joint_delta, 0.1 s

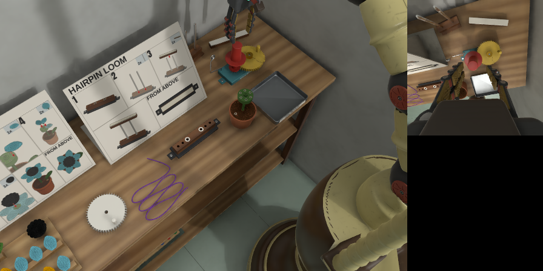R joints -2 35 16 71 0 58 0, 734 24 213, -1 0 -100, 4 -100 0, 60. Torso joints 261. Base. Camera -13 569 1145, 42 -24 -87, -47 -88 1

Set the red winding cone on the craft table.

R496505507504500484504500 B500500500
